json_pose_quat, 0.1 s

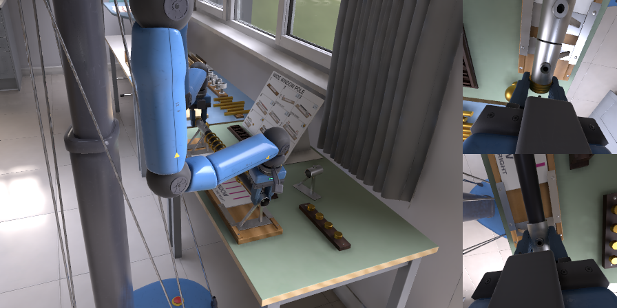R 344 -4 112, -7 24 -97, 96 27 0, 33. L 181 579 109, -1 0 -100, -96 -27 1, 38. Base. Camera 112 -982 781, 12 88 -46, 99 -12 4
{"right": {"position": [0.344, -0.004, 0.112], "rotation": [0.099, -0.600, -0.790, -0.076], "gripper": 0.033}, "left": {"position": [0.181, 0.579, 0.109], "rotation": [0.001, 0.798, -0.603, -0.003], "gripper": 0.038}, "base": [0.000, 0.000, 0.000]}

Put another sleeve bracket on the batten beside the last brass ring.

{"right": {"position": [0.342, 0.001, 0.113], "rotation": [0.100, -0.600, -0.790, -0.080], "gripper": 0.024}, "left": {"gripper": 0.029}}
